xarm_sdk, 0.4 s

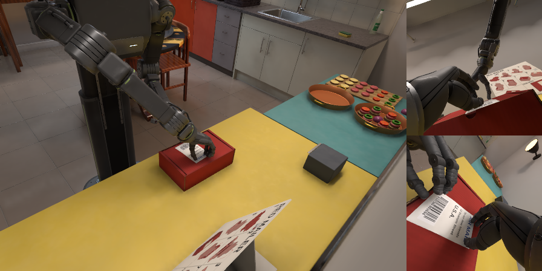R 532 77 90, 15 3 -99, 9 100 4, 34, tips 10 16 104, 17 62 105, 3 62 105, -10 63 102, -23 65 92. L 426 75 103, 86 -36 -36, -44 -14 -89, 17, tips 13 -24 105, 18 -54 105, 4 -54 105, -10 -55 102, -23 -56 92. Base. Camera 1046 -408 718, -58 55 -61, 64 76 8
right.set_servo_cartesian([531.9, 76.8, 90.0, 177.6, 8.2, 174.8])
right.set_gripper_position(356)
right.move_thumb(10.3, 15.9, 104.2)
right.move_index(17.5, 62.1, 105.2)
right.move_middle(3.1, 62.4, 105.1)
right.move_ring(-10.5, 62.7, 102.0)
right.move_little(-23.1, 64.8, 91.9)
left.set_servo_cartesian([426.0, 75.2, 103.1, -112.3, -16.1, -106.3])
left.set_gripper_position(184)
left.move_thumb(12.9, -24.2, 104.8)
left.move_index(17.8, -54.1, 105.1)
left.move_middle(3.7, -54.4, 105.4)
left.move_ring(-10.5, -54.7, 102.1)
left.move_little(-22.9, -56.2, 91.7)
base.move(0.0, 0.0, 0.0)

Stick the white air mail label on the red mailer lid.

right.set_servo_cartesian([533.4, 75.4, 85.4, 177.2, 8.2, 174.8])
right.set_gripper_position(389)
right.move_thumb(10.5, 13.0, 105.3)
right.move_index(17.4, 62.2, 105.2)
right.move_middle(3.0, 62.9, 105.1)
right.move_ring(-10.6, 62.9, 102.0)
right.move_little(-23.1, 65.0, 91.9)
left.set_servo_cartesian([427.8, 74.6, 101.6, -112.3, -16.1, -106.3])
left.set_gripper_position(186)
left.move_thumb(13.6, -23.5, 104.8)
left.move_index(18.2, -53.6, 105.0)
left.move_middle(3.7, -54.3, 105.4)
left.move_ring(-10.5, -54.9, 102.0)
left.move_little(-22.8, -56.2, 91.7)
